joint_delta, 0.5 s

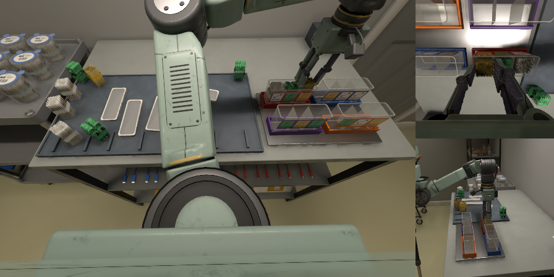R joints -13 113 79 95 65 98 94, 610 -308 108, 0 0 -100, -1 100 0, 38. Torso joints 570. Base. Head -1 60. Camera 223 -1 433, 50 -1 -87, -2 -100 0

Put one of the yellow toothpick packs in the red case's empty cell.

R499498501502501498499511
